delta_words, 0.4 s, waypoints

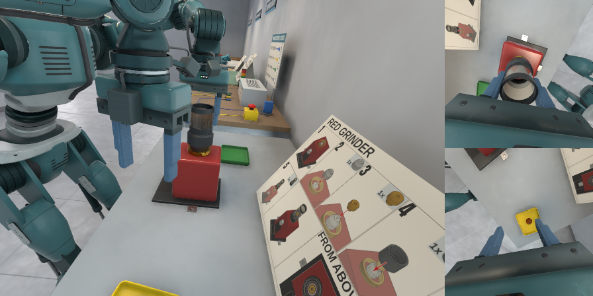R -90 176 288, 1 100 0, 94 -1 -34, 66. L -32 186 548, 0 100 -1, -100 0 -3, 57. Base. Camera 408, 5 43 90, 99 -11 0

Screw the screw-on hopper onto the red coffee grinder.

R right 0 tipaway 0 L down 22 tipaway 0 close 10 B500500500
